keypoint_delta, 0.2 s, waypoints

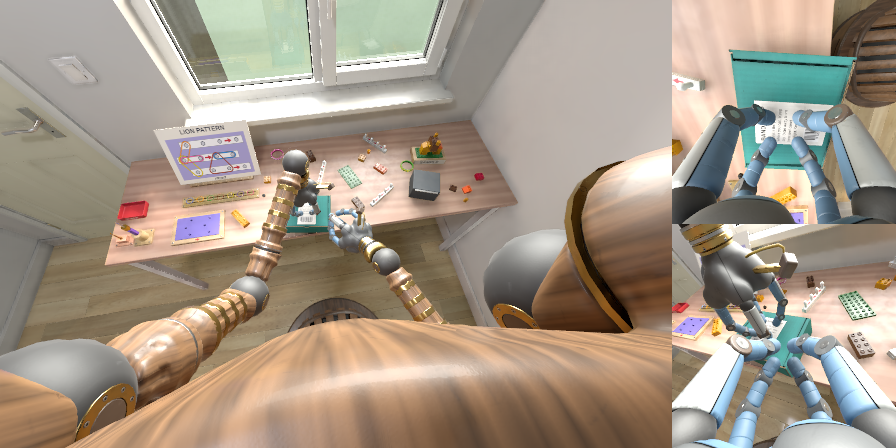R 0 807 405, -53 44 73, 60 80 -4, 22, tips 0 -21 179, 20 0 179, 0 21 179, -21 0 179. L -127 869 490, 0 100 0, 76 0 -66, 41, tips 0 31 179, 30 0 178, -1 -30 179, -31 0 179. Base. Camera 1711, 0 90 43, 100 0 0

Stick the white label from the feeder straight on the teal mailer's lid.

R500500500503504500497497501t500500500i500500499m500500501r500500500 L500504500504499495498500501t500500500i500499500m500500500r500500500
